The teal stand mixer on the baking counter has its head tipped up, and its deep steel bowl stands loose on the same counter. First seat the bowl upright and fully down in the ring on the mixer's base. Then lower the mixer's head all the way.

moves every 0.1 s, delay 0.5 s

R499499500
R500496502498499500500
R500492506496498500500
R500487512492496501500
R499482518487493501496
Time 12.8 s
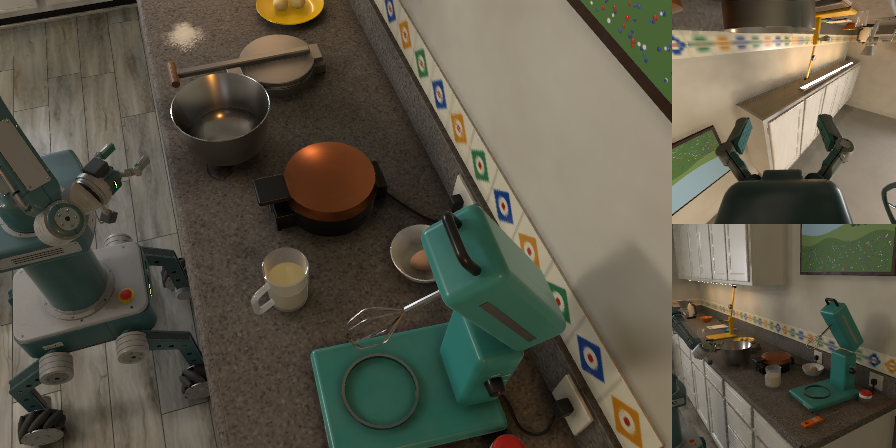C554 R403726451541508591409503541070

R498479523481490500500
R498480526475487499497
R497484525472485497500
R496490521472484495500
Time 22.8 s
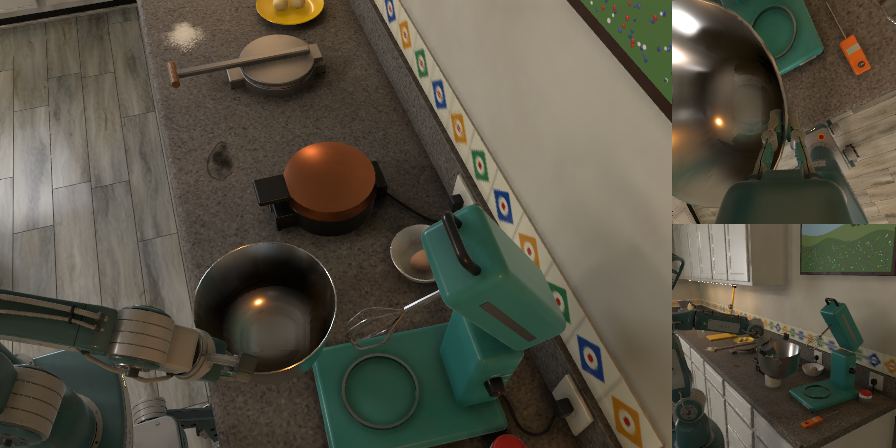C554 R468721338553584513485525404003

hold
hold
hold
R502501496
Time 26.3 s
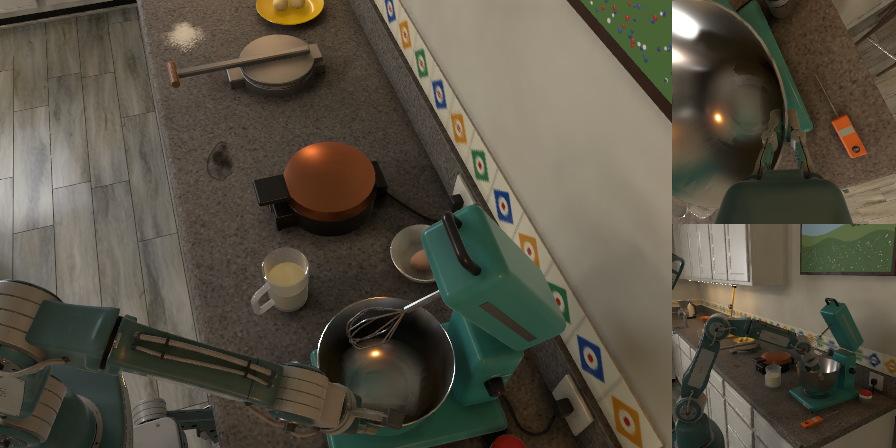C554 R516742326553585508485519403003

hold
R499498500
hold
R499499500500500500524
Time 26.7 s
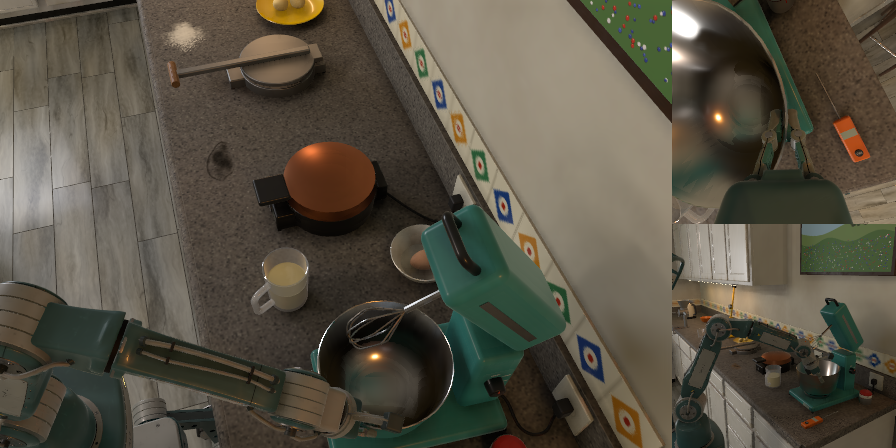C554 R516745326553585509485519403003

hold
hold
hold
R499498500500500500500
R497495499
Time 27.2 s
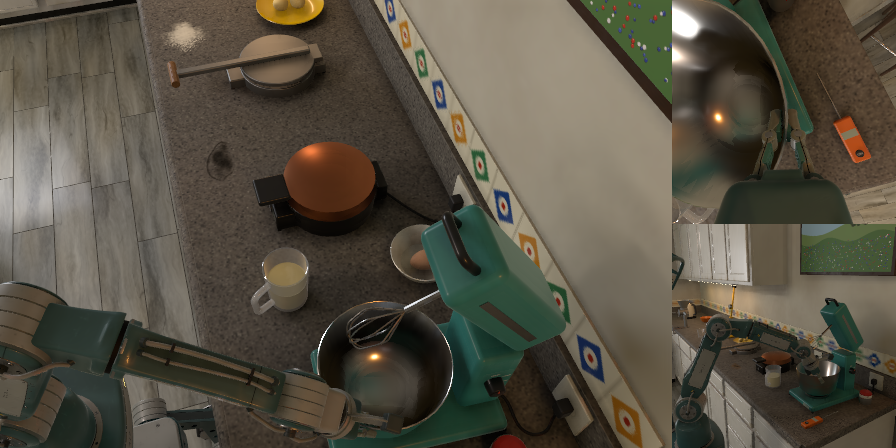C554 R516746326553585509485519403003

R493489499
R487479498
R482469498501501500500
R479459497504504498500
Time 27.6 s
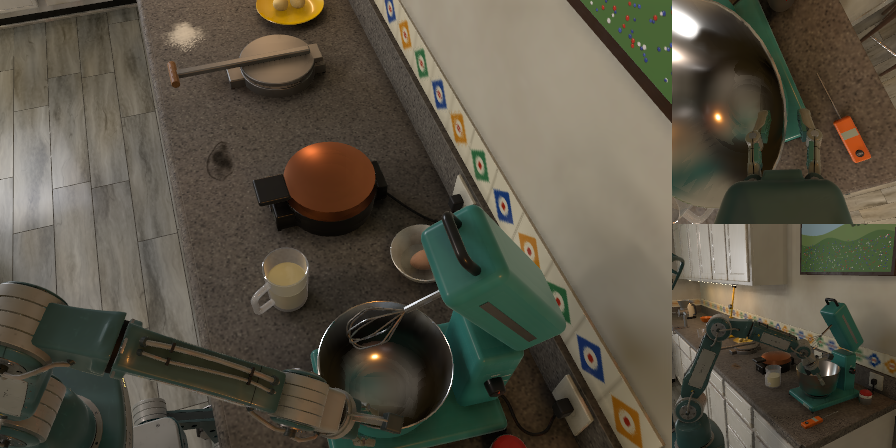C554 R516746326553585509485519403030

R478450497508507496500
R479446497512511494500
R482444498516514492500
R486442500518515491500
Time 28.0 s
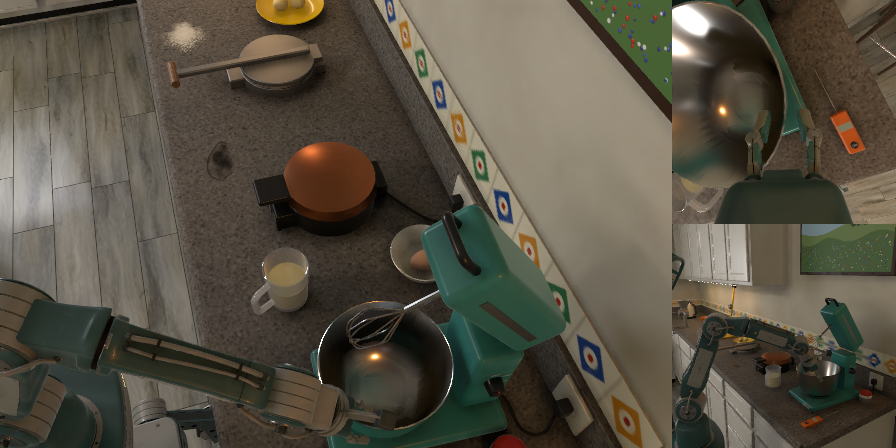C554 R512739325553585509485519403030

R490441503518515491500
R499442508518516492500
R508443512517517492503
R515446516516517492500
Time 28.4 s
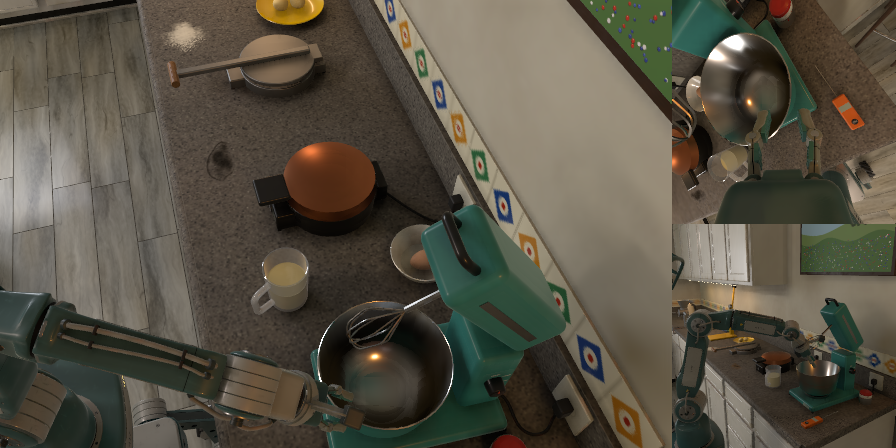C554 R503718324560579513474534410030

R519448520516516491500
R523450524516514490500
R523453526516513490500
R522455528517512490500
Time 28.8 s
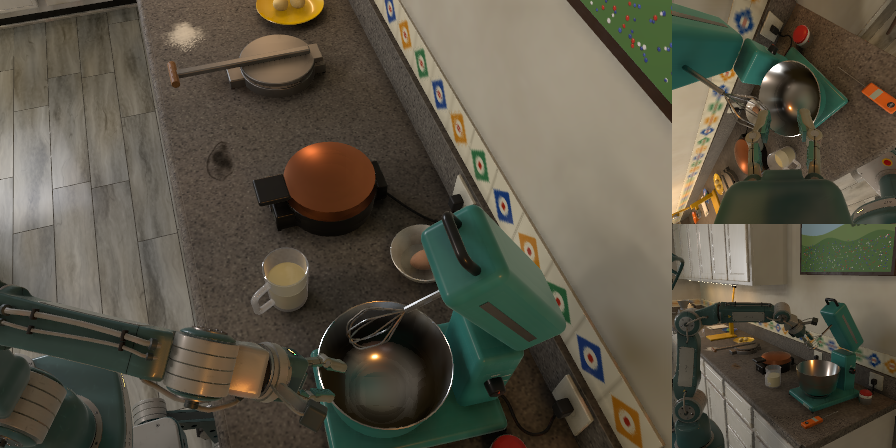C554 R501693326573567518461561431030

R520456530517511490503
R516462527515508491500
R511469523513506492500
R506478516509504494500
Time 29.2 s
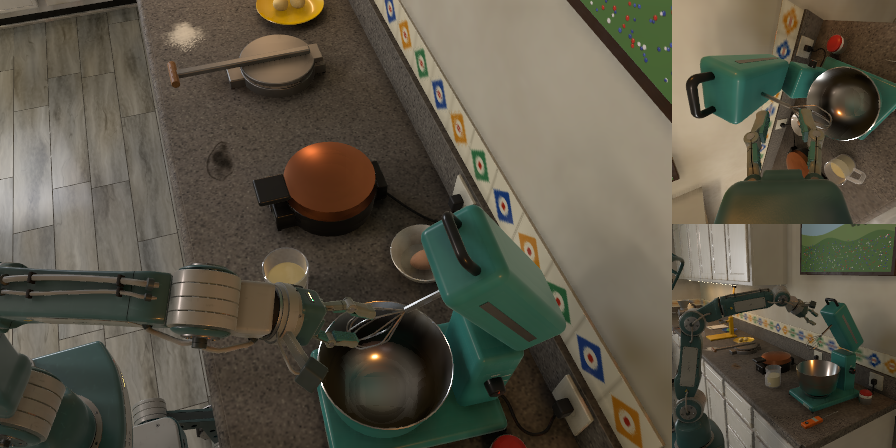C554 R510671336584553514457580458033

R503486510506502496500
R501493504
R500497500
hold
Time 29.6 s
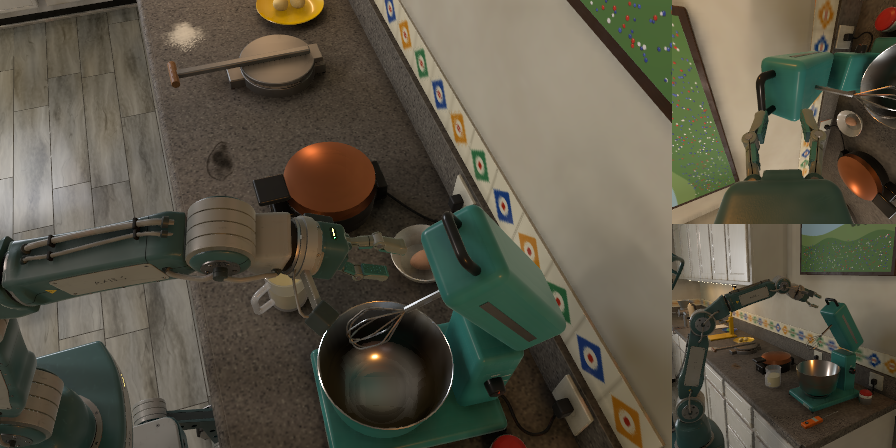C554 R517654348591538513464592485036

hold
hold
hold
R499499498
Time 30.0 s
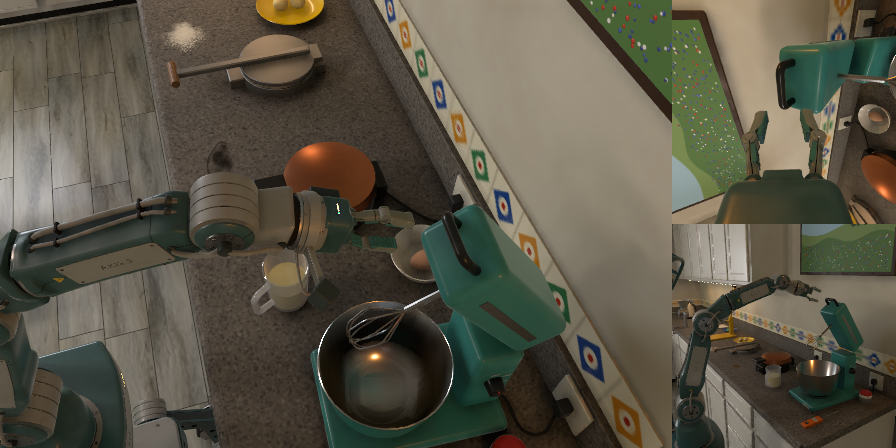C554 R519649352593533513467594493036

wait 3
R503500499
R510502500500500499497
R521505501
R530507502
R534509502
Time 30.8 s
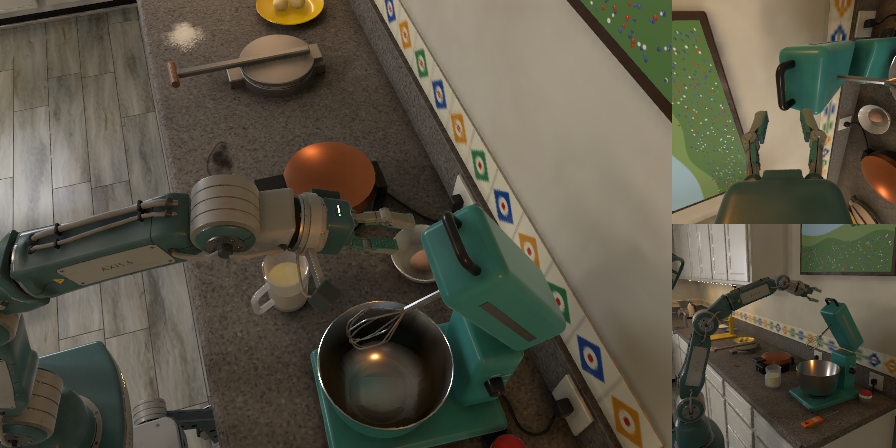C554 R519649352593533513468594493036

R531509502500500499497
R522506502
R513503501
R505500500
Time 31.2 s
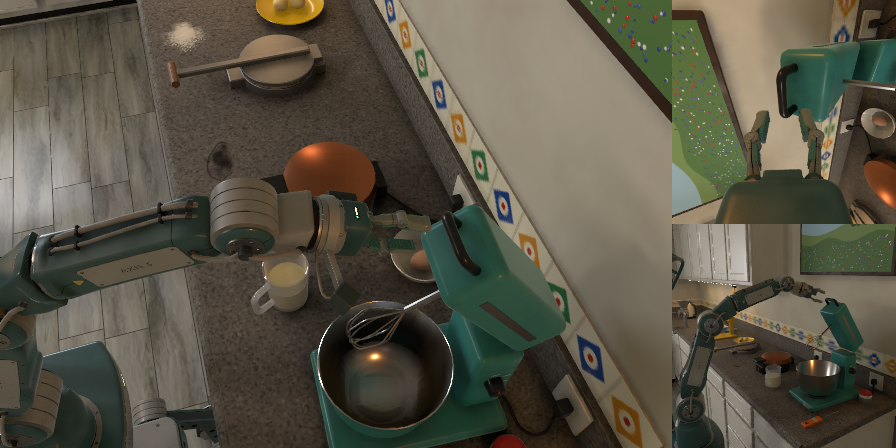C554 R526651353594533513468594493033

R501499499
hold
R498498499500500500470
hold
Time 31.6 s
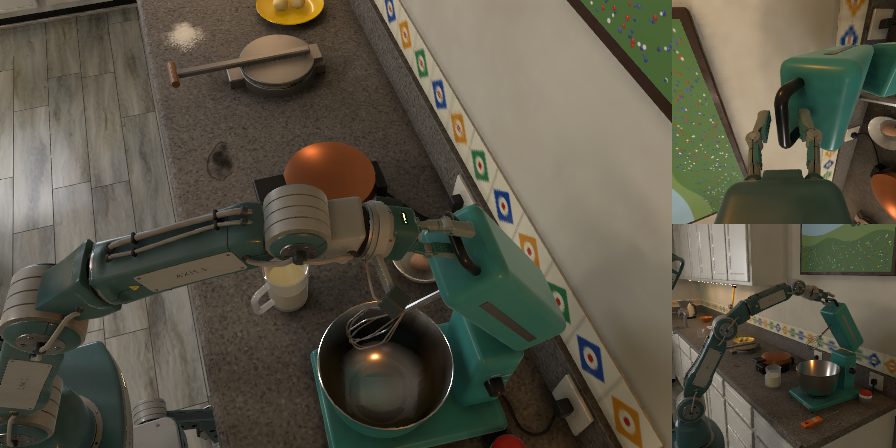C554 R538655354594532513468595493030

hold
hold
hold
hold
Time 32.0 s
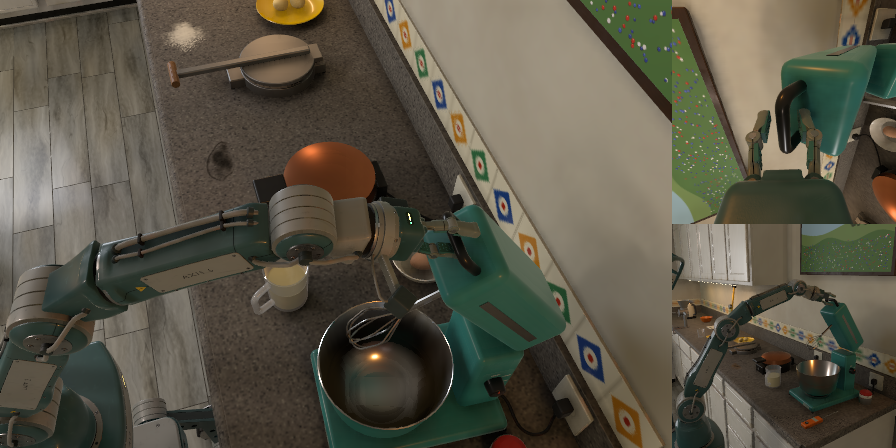C554 R539656354594532513469595493030

hold
R496500499
R492503498500500501500
R483507496499500503500
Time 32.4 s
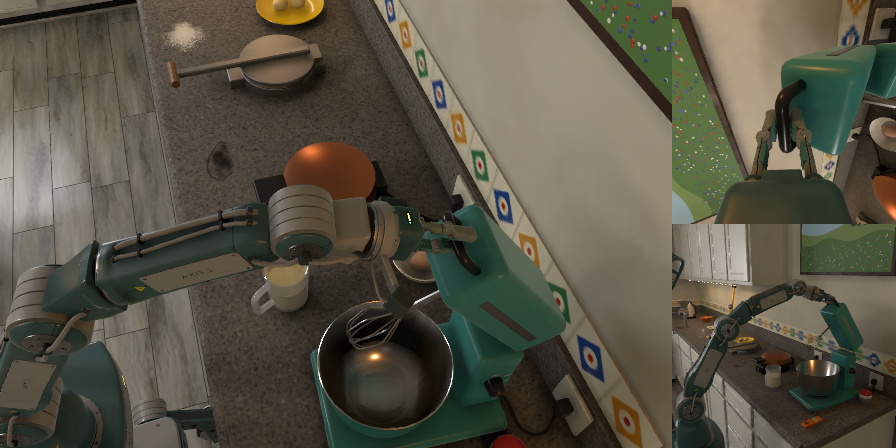C554 R539656354594532513469595493013

R476512495499500504500
R469518493499499505500
R464524493498499506500
R462529492498500507500
R463533493498500508500
R465536493498500508500
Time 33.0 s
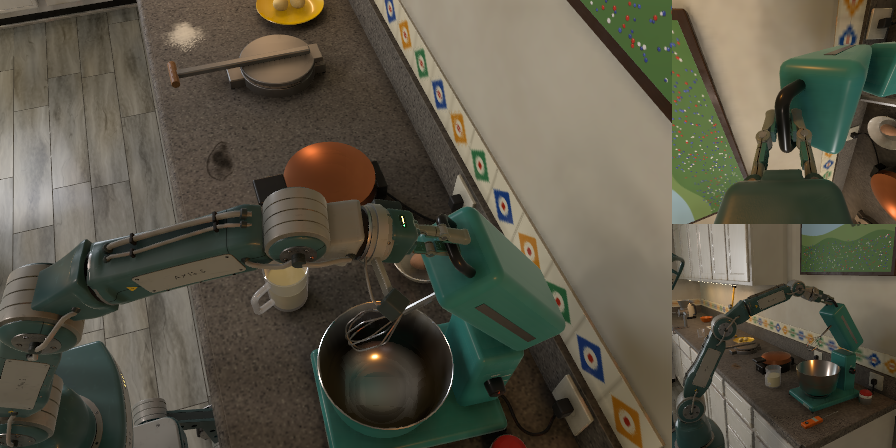C554 R536657354593533513467594493013

R467538494498500507500
R470539495499500507500
R472540495499500508500
R474542496499500508500
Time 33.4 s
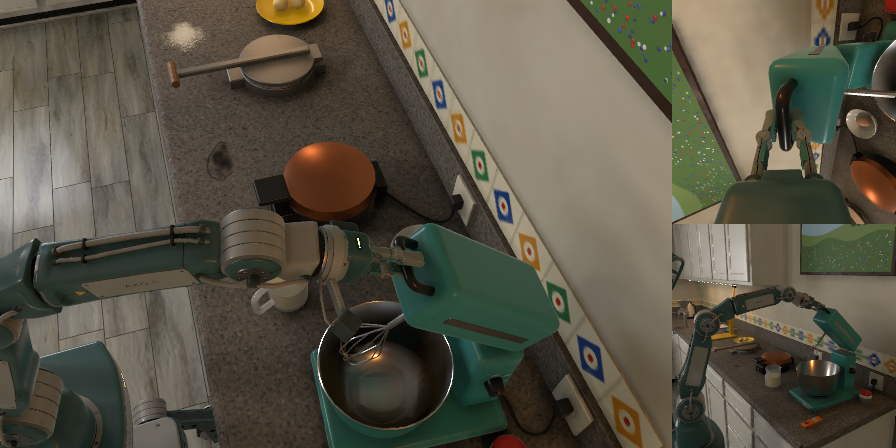C554 R522666351591539513462592492013

R477543497499500507500
R481540498500500506500
R485536498500500506500
R489529499500500506500
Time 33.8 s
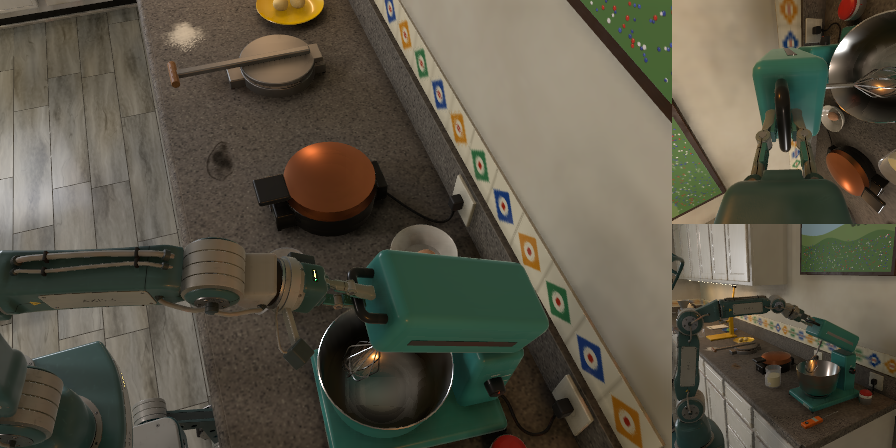C554 R508681347587548512454588489013

R492521500
R494513500501500503500
R496507500
R497504501
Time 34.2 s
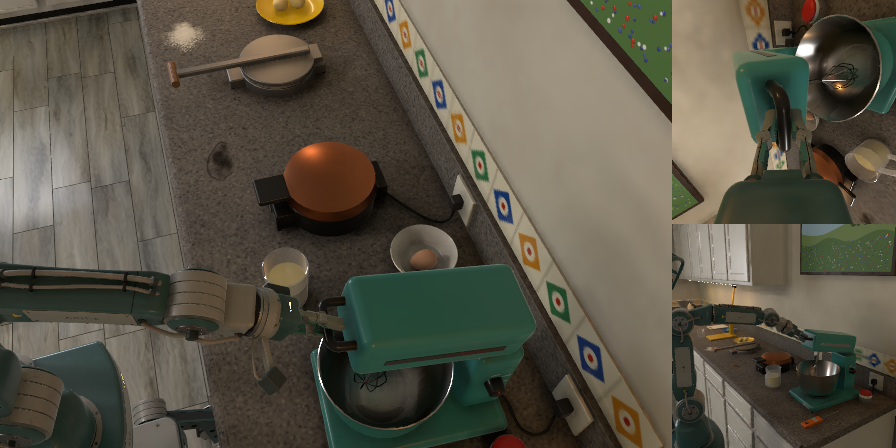C554 R499699345583555510446583487013

R497503501
R497503501
R497503501
R497502501500501501500
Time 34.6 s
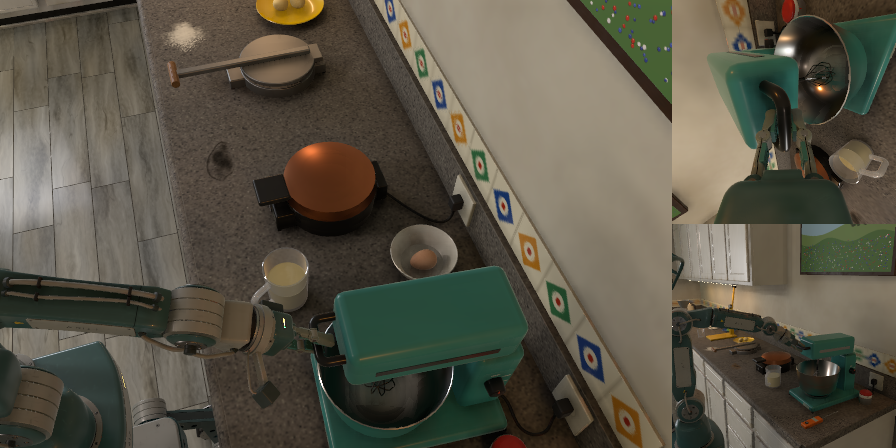C554 R496709345580559510442580486013

R497503501
R497505501
R497506501501500502500
hold
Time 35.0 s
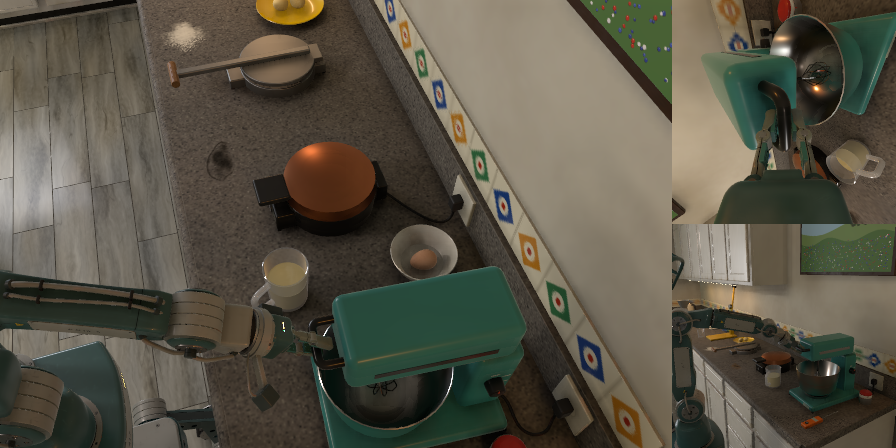C554 R496712345579560510442580486013

hold
R499499500500500500500
hold
hold
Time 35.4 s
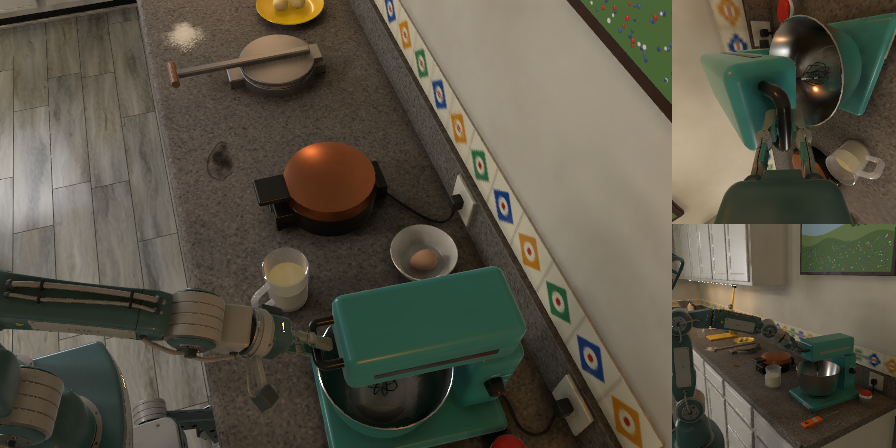C554 R496712344580560510442580486013

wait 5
R499499500500500500517
hold
hold
hold
hold
R497498499
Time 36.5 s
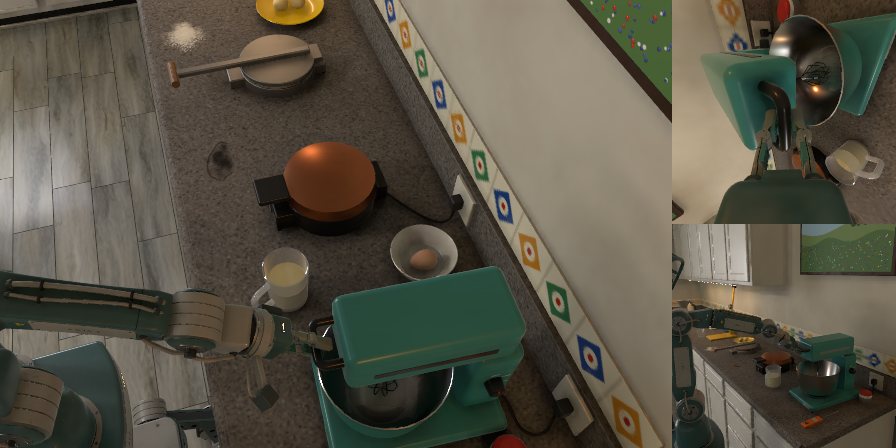C554 R496712344580560510442580486013

R492500499501500501500
R485495499
R480487498500500501521
R473479497
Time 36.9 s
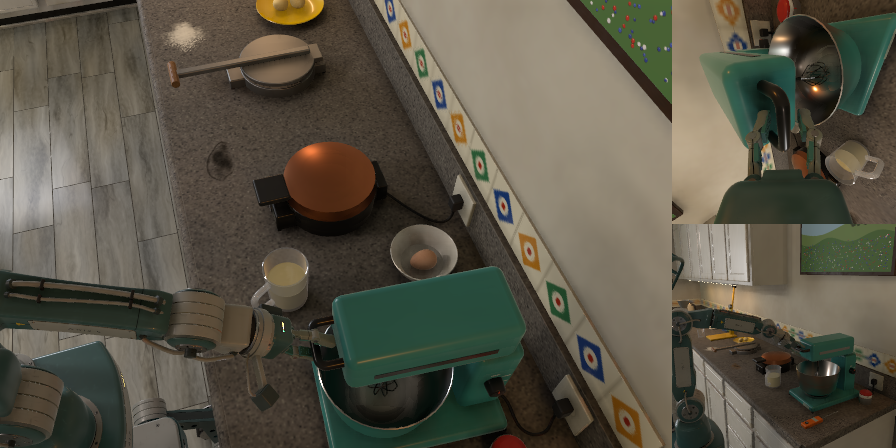C554 R496712345579560510441580486030

R468475496500500500533
R468475496
R472478496500500500508
R479483497
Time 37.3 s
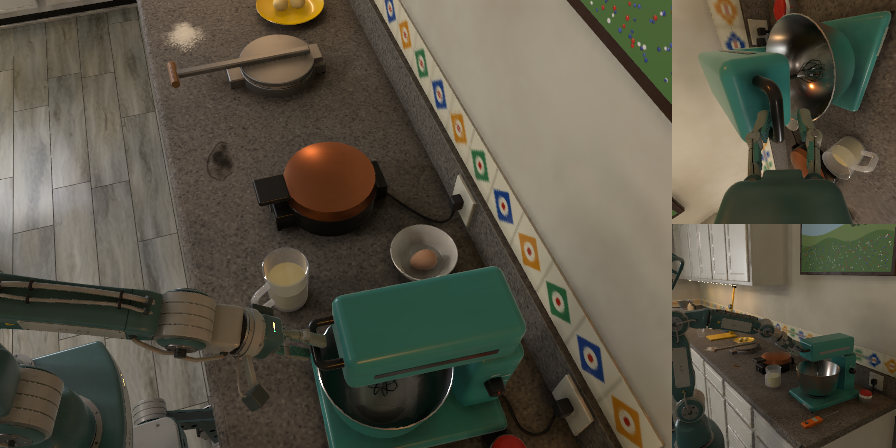C554 R491711344579561510441579486030

R487488498
R494494499
R498497499
hold
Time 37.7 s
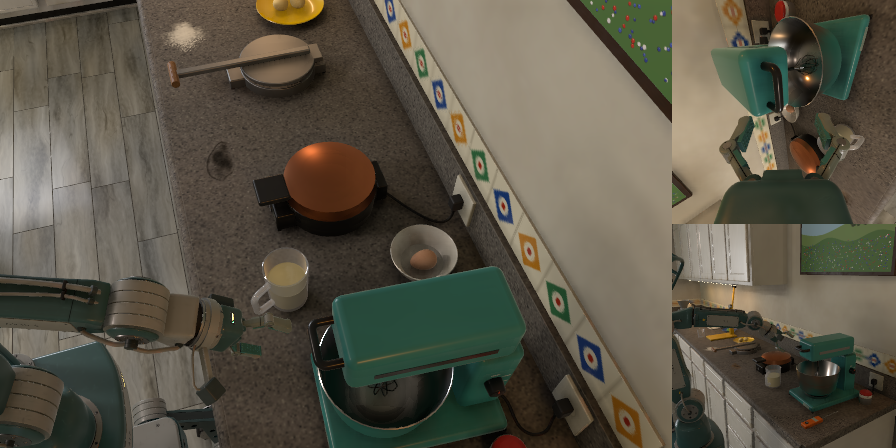C554 R478701343579561510441579486067

hold
hold
hold
hold
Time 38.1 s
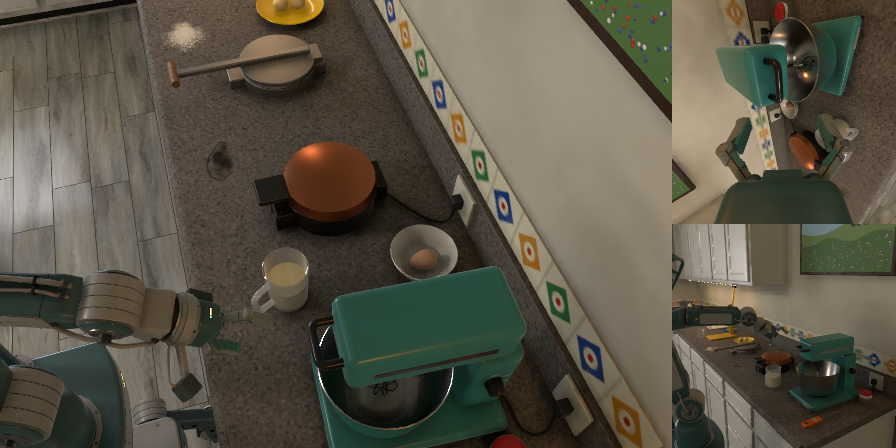C554 R473697342579561510441579486070

R500499500
hold
hold
R500499499
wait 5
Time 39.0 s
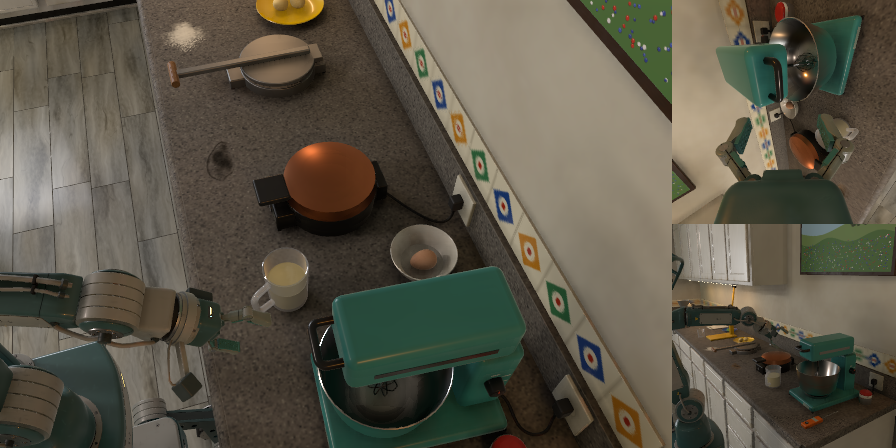C554 R473697342579561510441579486070

hold
hold
hold
hold
